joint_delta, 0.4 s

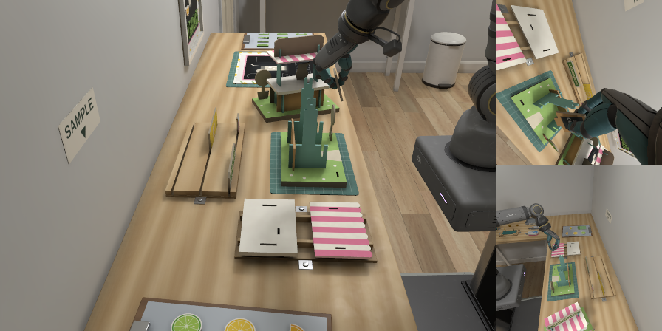R joints 12 4 38 94 -34 78 23, 429 71 1049, -30 -45 -84, 95 -8 -30, 0, tips 13 32 105, 18 44 106, 3 44 105. Torso joints 467. Base. Camera 609 879 1385, 0 -84 -55, -100 1 -1

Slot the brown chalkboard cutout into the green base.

R471537501666443372646500t502512496i499491496m500496498 B500500500
